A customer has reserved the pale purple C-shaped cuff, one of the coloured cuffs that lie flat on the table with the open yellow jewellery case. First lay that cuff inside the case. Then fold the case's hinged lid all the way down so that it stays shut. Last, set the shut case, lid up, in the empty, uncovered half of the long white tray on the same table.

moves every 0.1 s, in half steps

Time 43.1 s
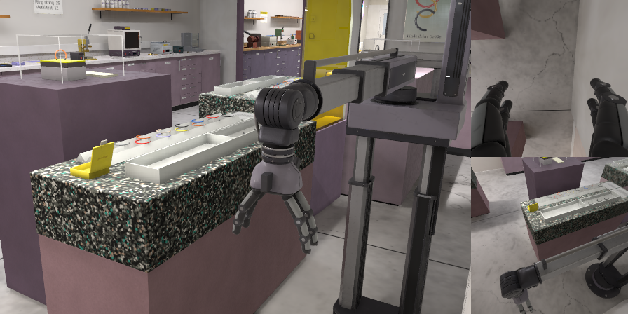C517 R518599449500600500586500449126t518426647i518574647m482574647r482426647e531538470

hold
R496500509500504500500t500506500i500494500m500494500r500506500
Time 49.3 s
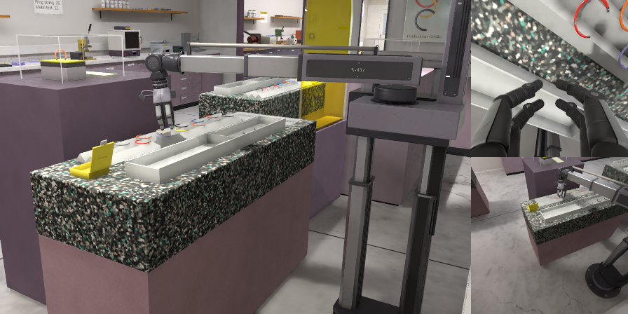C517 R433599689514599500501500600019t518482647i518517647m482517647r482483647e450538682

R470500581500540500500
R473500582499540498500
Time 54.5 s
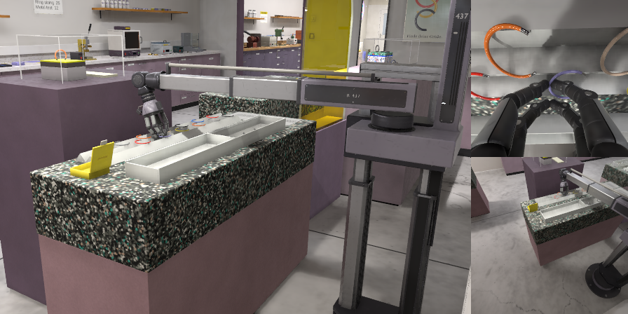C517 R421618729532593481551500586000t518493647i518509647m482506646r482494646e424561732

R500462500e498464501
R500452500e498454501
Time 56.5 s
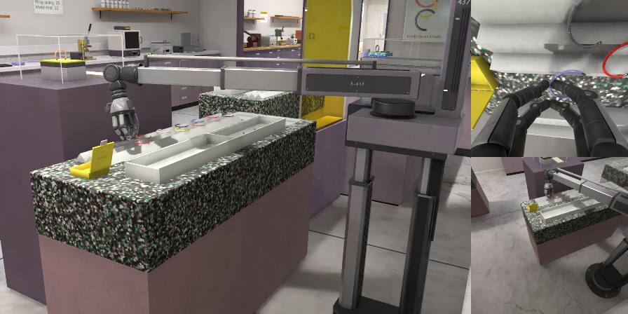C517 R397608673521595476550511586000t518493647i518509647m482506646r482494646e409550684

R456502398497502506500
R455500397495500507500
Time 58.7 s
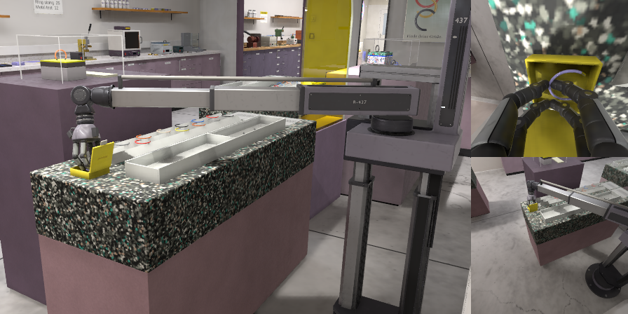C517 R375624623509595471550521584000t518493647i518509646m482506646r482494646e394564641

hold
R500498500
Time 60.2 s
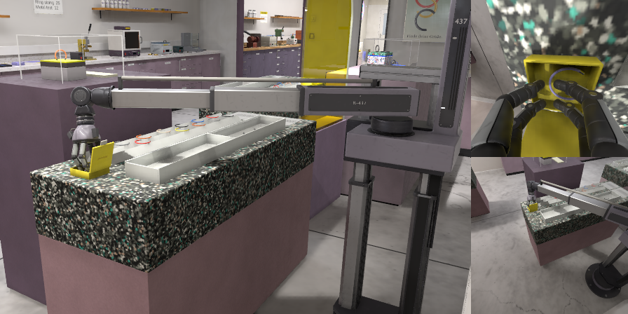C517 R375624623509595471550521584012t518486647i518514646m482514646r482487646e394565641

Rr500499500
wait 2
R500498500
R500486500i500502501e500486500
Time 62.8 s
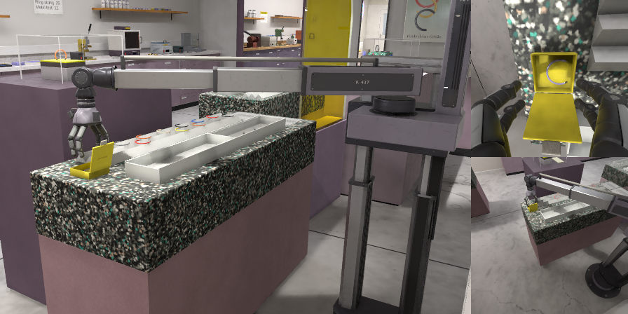C517 R376609625503599490551507586092t518445647i518553647m482553647r482446647e399547633

R502504503514500504500t500481500i500519500m500519500r500481500
R503500501514500504500t500487500i500515500m500515500r500486500
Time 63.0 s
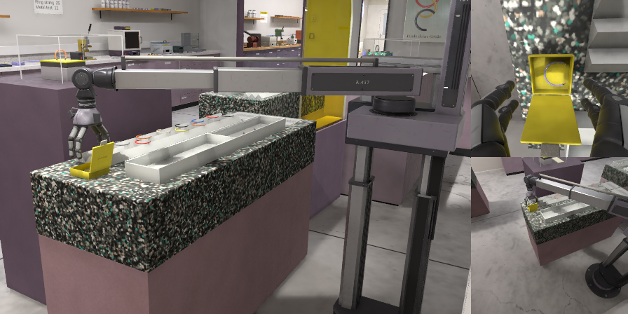C517 R376609626502600494550504586109t518437647i518562647m482562647r482437647e400547631

R507500501511500503500t500492500
R518500492508500502500t500497500m500503500
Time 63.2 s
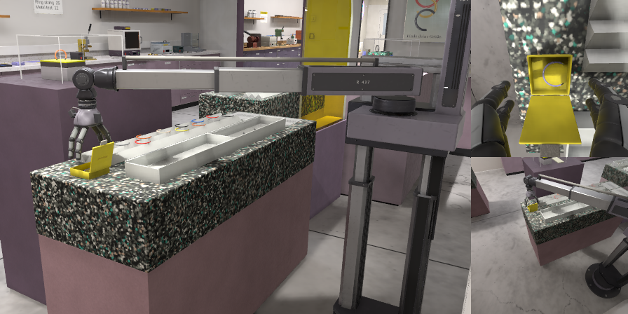C517 R377609626500600499550501586126t518429647i518571647m482571647r482429647e401547629

R533502481t500499500
R553500468
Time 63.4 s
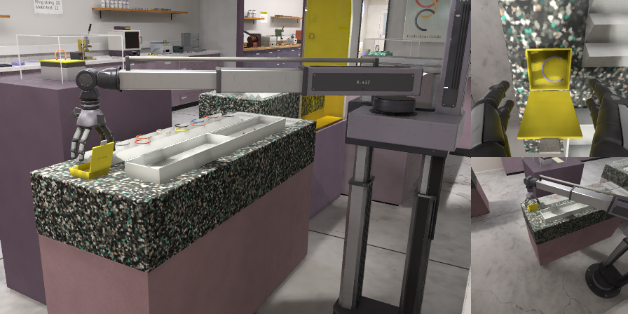C517 R380609624500600500550500586126t518428647i518571647m482571647r482429647e405547626

R570500461
R577500454
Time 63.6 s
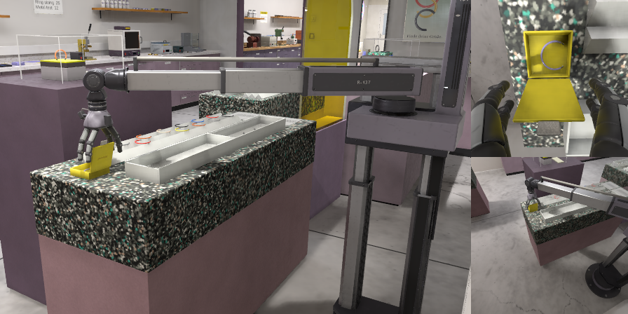C517 R387609620500600500550500586126t518429647i518571647m482571647r482429647e412547623

R574500451
R548500443497500502500
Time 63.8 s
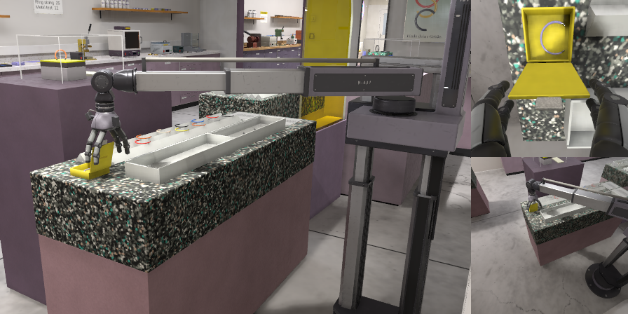C517 R394609615500600500550500586126t518429647i518571647m482571647r482429647e419547618

R521500435495500503500
R483500441493500504500
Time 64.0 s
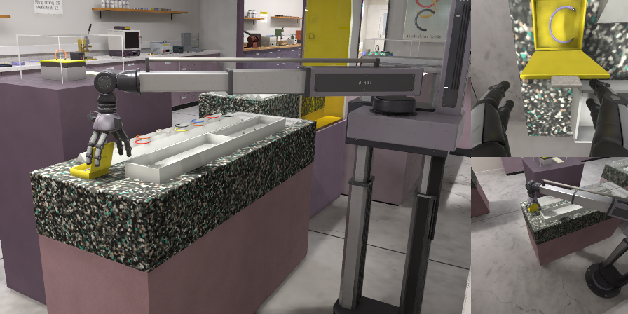C517 R397609609498600498550502586126t518429647i518571647m482571647r482429647e423547613

R455500461490500503500
R442498491490500503500
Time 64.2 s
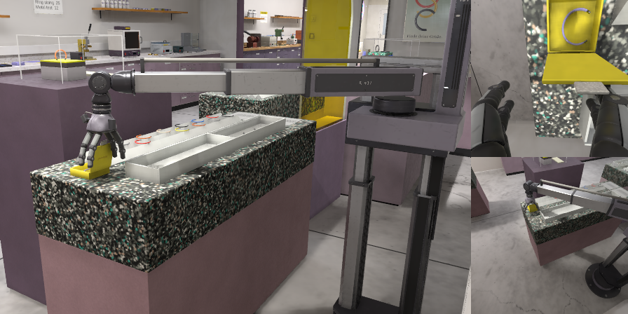C517 R391609604497600494550506586126t518429647i518571647m482571647r482429647e419547611

R444498518493500504500
R445498533493500504500
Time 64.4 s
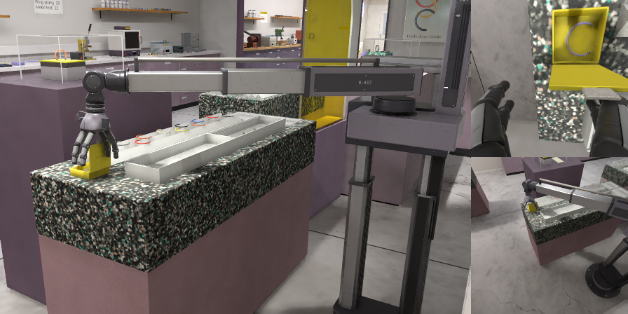C517 R387609605496600493550508586126t518429647i518571647m482571647r482429647e414547613

R446500535493500504500
R446500535495500503500
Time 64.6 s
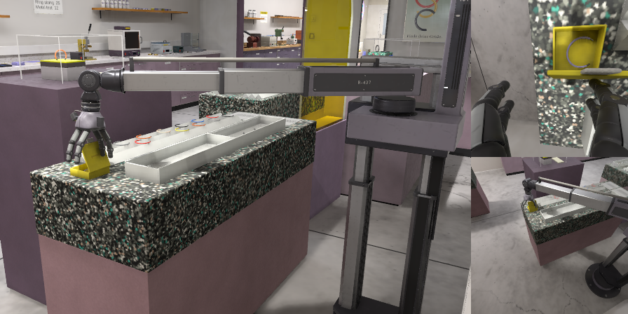C517 R380609610494599490550512586126t518429647i518571647m482571647r482429647e409547618

R447498532495500503500
R445496533493500504500
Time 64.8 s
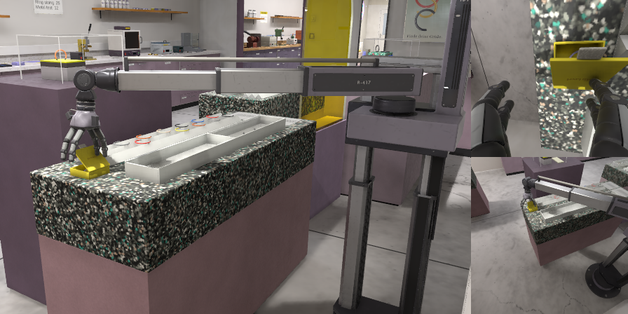C517 R374608613494599488550514585126t518429647i518571647m482571647r482429647e404547622

R448498534494500506500
R457498526496500505500
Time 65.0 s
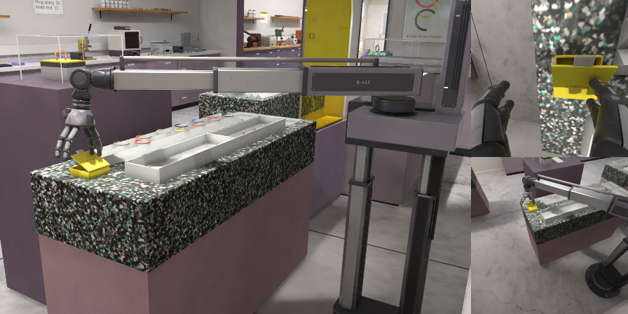C517 R369608616492599486550516585126t518429647i518571647m482571647r482429647e400547626

R470498519
R484498512498500501500
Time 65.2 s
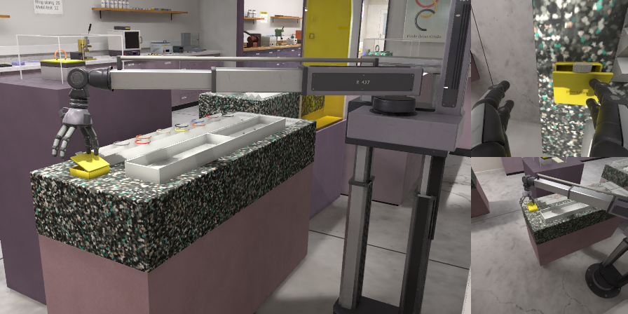C517 R367608617491599485550517585126t518429647i518571647m482571647r482429647e397547628

hold
hold
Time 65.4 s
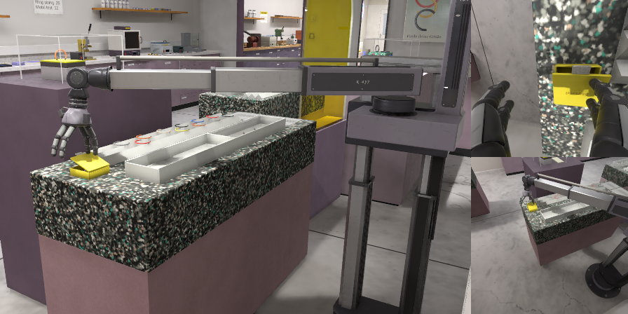C517 R366608618491598485550518585126t518429647i518571647m482571647r482429647e396547629

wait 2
R499502498
R500512500e499512498
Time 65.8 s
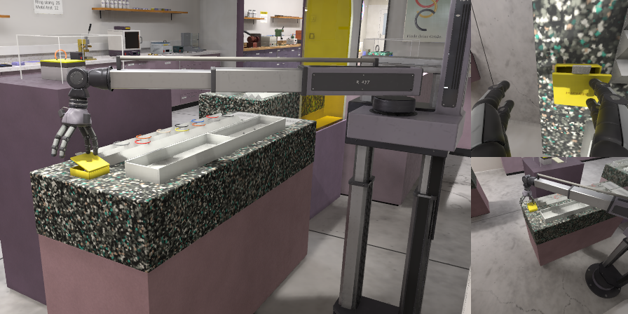C517 R366608618491598485550518585126t518429647i518571647m482571647r482429647e396547629

R500526500e500526500
R500540500e500538500
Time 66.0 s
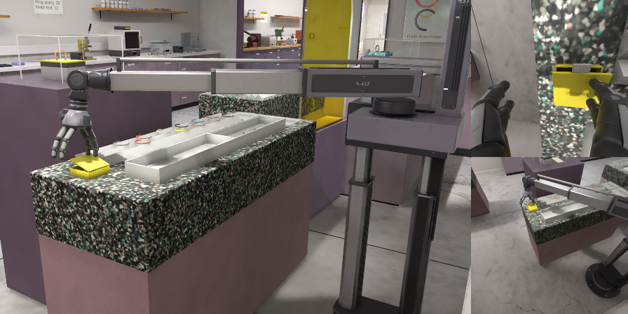C517 R366610618491598485550518585126t518429647i518571647m482571647r482429647e397550629

R500542500e500542500
R500532500e500532500
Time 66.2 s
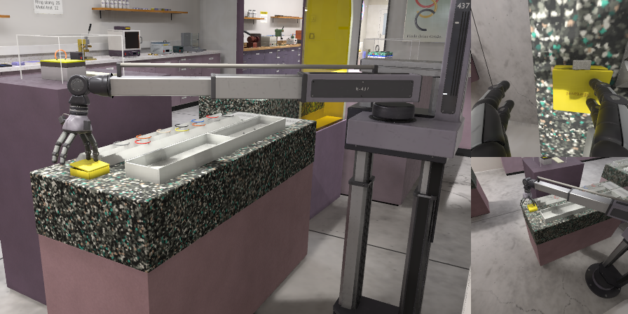C517 R366615618491598485550518585126t518429647i518571647m482571647r482429647e396554629

R500514500
hold
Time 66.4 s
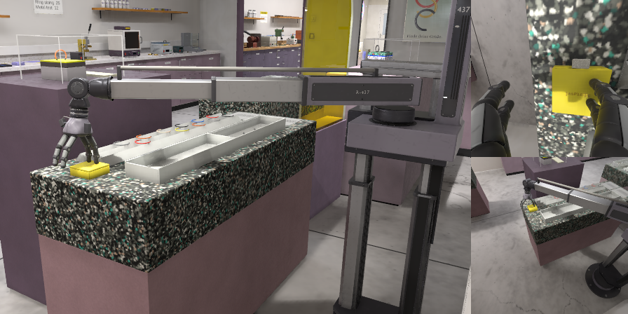C517 R366616618492599486549516585126t518429647i518571647m482571647r482429647e396556628

hold
Ri500499500
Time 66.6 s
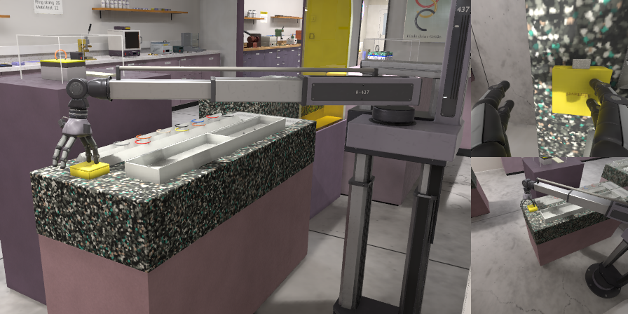C517 R366616618492599487550515586126t518429647i518572646m482571646r482429647e396556628

hold
R498502501497502502500
R497504499505502497500
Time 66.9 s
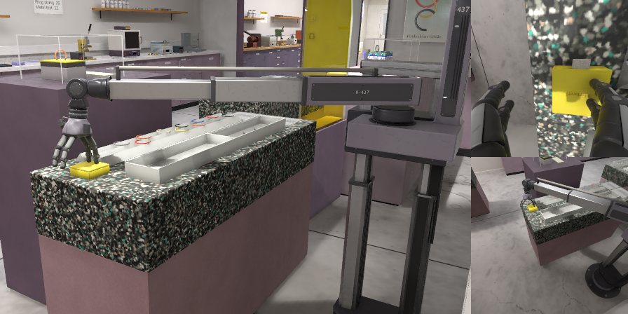C517 R366616618493599487550515585126t518429647i518572646m482571646r482429647e395556627

R498506497512500493500
R498504497517500490500m500499500
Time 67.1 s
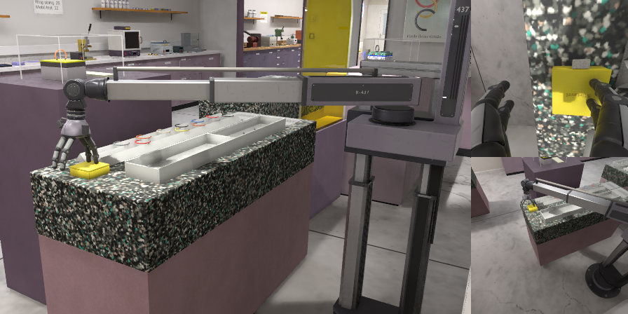C517 R366617618495600492551509586126t518429647i518571646m482571647r482429647e394556625

R504502502517500490500t500504500i500495500m500496500r500503499
R516500521t500505500i500494500m500495500r500504499
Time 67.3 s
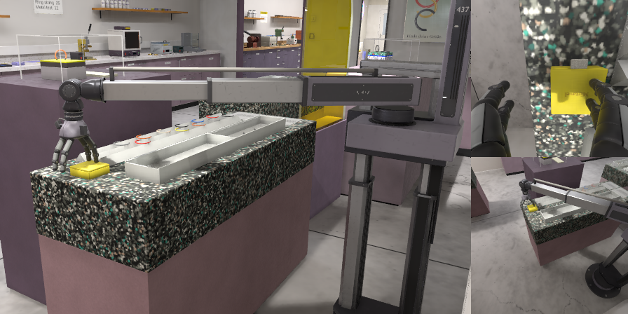C517 R366617618499600499551502586124t518429647i518570647m482570647r482430647e392556621

R532500540m500495500r500504500
R541498548500500500500t500503500i500498500r500503500
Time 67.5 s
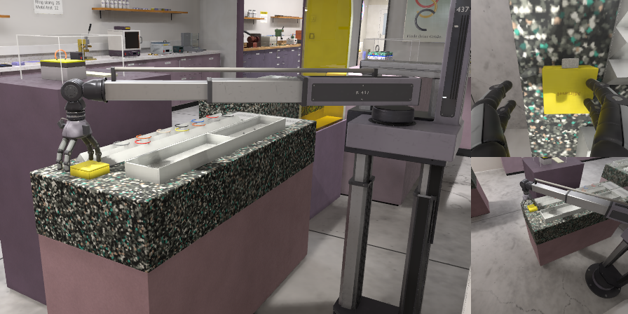C517 R368617621500600500551500586117t518433647i518566647m482567647r482433647e394556624

R537500541t500500501i500497501m500497501r500504501
R522502527t500498500i500499500m500500499r500501500
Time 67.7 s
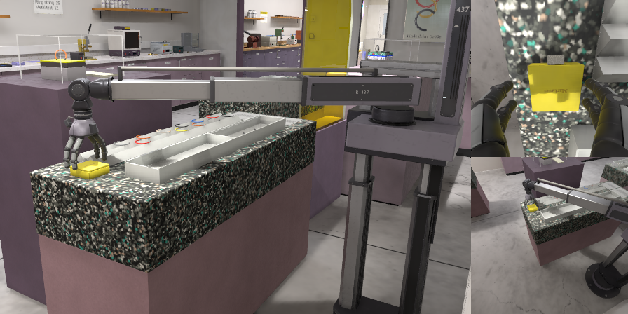C517 R373617626500600500551500586114t518434647i518565647m482565647r482435647e398556628

Rt500499500i500498500m500499500r500501500
Rt500504500i500493501m500493501r500506501
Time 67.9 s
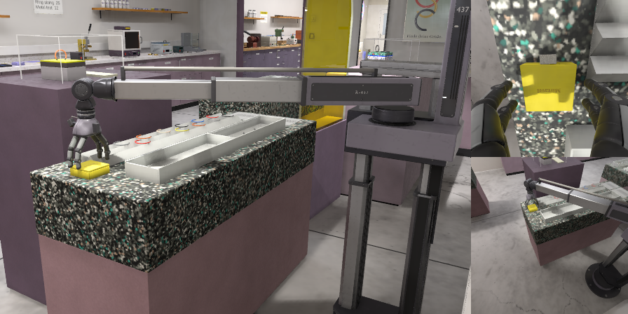C517 R374617628500600500551500586115t518433647i518564647m482564647r482435647e399556629

Rt500503500i500501500m500501500r500500499
R500502500m500501500r500499500
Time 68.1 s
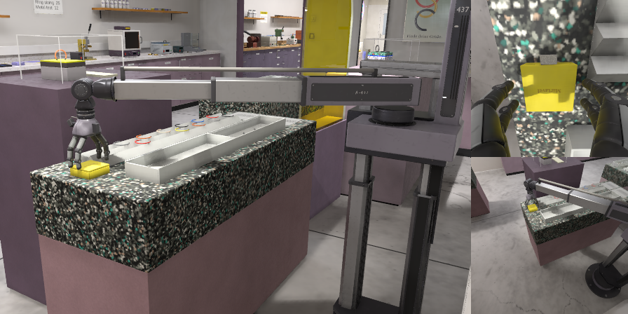C517 R374617628500600500551500586108t518436647i518560647m482561647r482439647e399556629

R500512500e497512499
R500528500e498528501
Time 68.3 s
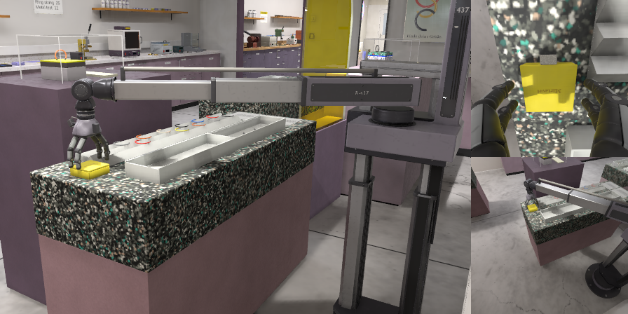C517 R374618628500600500551500586111t518436647i518563647m482563647r482436647e399557629

R500538500e498538501
R500536500e498536501
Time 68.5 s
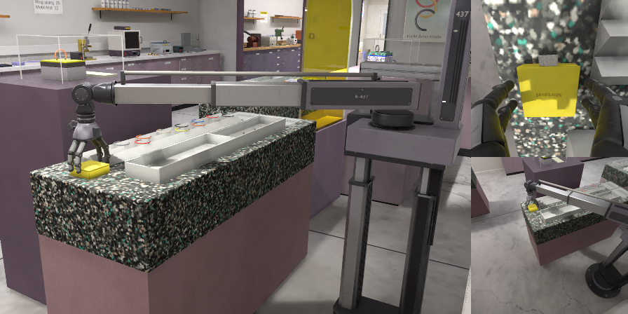C517 R374622628500600500551500586112t518436647i518564647m482564647r482435647e399561629

R499522498e497522499
hold
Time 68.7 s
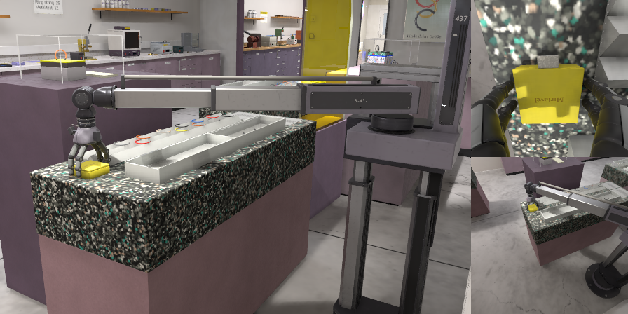C517 R374625628500600500551500586112t518436647i518564647m482564647r482435647e399563629

R500500500
hold
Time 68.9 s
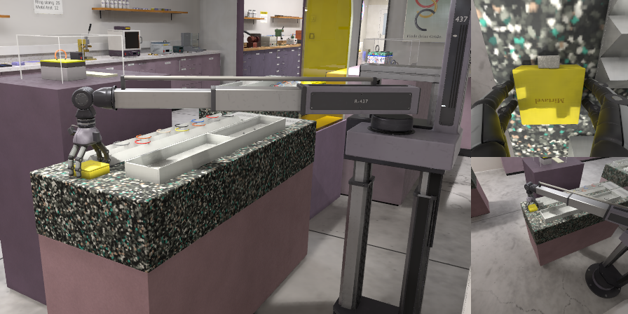C517 R374625627500600500551500586112t518436647i518564647m482564647r482435647e399563629

hold
Rt500501500
Rt500506500i500494500m500494500r500506500
Rt500512500i500489500m500489500r500511500
